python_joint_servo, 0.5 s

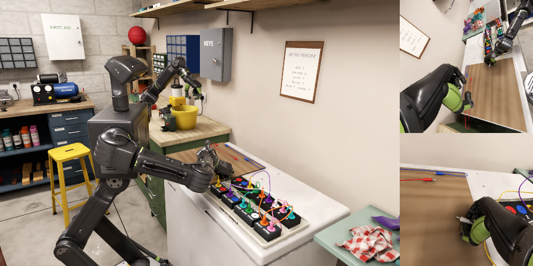R joints 69 0 -96 86 28 -63 107, 465 192 6, -1 42 -91, 100 4 0, 6, tips 17 32 106, 18 61 108, 6 44 74, -10 40 66, -21 39 60. L joints 89 94 -39 112 115 -98 -2, 300 399 367, -1 0 -100, -87 49 1, 12, tips 17 -28 107, 17 -66 108, 6 -44 74, -10 -40 66, -21 -39 60. Torso joints 428. Base. Camera 342 -1007 686, 0 94 -34, 100 0 0
right.servo_j([1.197, -0.002, -1.670, 1.495, 0.494, -1.094, 1.870])
right.gripper.move(0.006)
right.move_thumb(0.017, 0.032, 0.106)
right.move_index(0.018, 0.061, 0.108)
right.move_middle(0.006, 0.044, 0.074)
right.move_ring(-0.010, 0.040, 0.066)
right.move_little(-0.021, 0.039, 0.060)
left.servo_j([1.547, 1.645, -0.684, 1.949, 2.008, -1.717, -0.028])
left.gripper.move(0.012)
left.move_thumb(0.017, -0.028, 0.107)
left.move_index(0.017, -0.066, 0.108)
left.move_middle(0.006, -0.044, 0.074)
left.move_ring(-0.010, -0.040, 0.066)
left.move_little(-0.021, -0.039, 0.060)
torso.move(0.428)
base.move(0.000, 0.000, 0.000)

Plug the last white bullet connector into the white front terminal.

right.servo_j([1.199, -0.002, -1.667, 1.497, 0.495, -1.096, 1.869])
right.gripper.move(0.000)
right.move_thumb(0.017, 0.034, 0.105)
right.move_index(0.018, 0.056, 0.107)
right.move_middle(0.006, 0.043, 0.074)
right.move_ring(-0.010, 0.040, 0.065)
left.servo_j([1.548, 1.646, -0.683, 1.950, 2.009, -1.717, -0.027])
left.move_thumb(0.018, -0.027, 0.107)
left.move_index(0.018, -0.066, 0.108)
left.move_middle(0.006, -0.044, 0.075)
